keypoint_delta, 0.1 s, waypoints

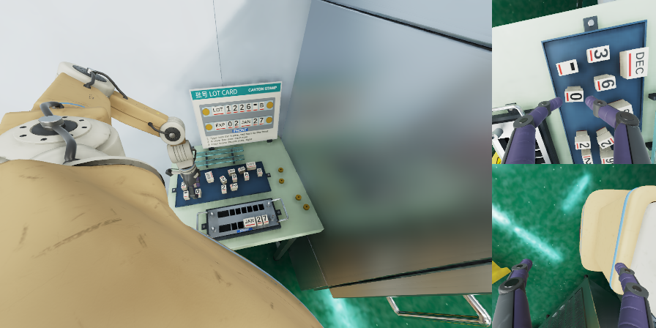R 212 928 -296, 0 100 0, -73 0 68, 126, tips 0 -74 146, 0 74 147. L -210 620 369, 0 100 0, -5 0 100, 36, tips 0 26 146, 0 -26 147. Base. Head 43 50. Camera 1525, 0 77 64, 100 0 0

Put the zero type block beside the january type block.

R500500499500500501500500501t500500500i500500500 L497506501500501494499501503t500499500i500499500 B500500500 E498499
